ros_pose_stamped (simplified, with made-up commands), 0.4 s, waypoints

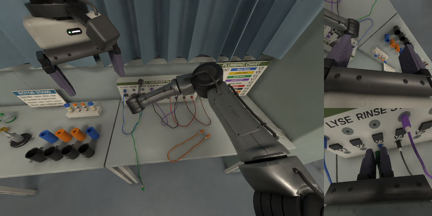R 693 -286 149, 67 -55 -49, -63 -77 1, 12. L 471 -77 477, 0 0 -100, 0 100 0, 94. Base. Camera 220 -52 604, 51 -44 -74, -65 -76 0
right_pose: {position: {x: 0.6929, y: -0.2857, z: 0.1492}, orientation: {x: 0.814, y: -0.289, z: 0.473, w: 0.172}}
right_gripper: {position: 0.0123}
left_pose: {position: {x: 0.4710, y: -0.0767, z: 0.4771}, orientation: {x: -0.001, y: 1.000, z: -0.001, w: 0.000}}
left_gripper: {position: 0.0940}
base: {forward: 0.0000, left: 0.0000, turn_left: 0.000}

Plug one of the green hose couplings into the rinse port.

right_pose: {position: {x: 0.7207, y: -0.3111, z: 0.1600}, orientation: {x: 0.823, y: -0.263, z: 0.479, w: 0.152}}
right_gripper: {position: 0.0001}
left_pose: {position: {x: 0.4709, y: -0.0764, z: 0.4774}, orientation: {x: -0.001, y: 1.000, z: 0.000, w: 0.000}}
base: {forward: 0.0001, left: 0.0000, turn_left: 0.000}
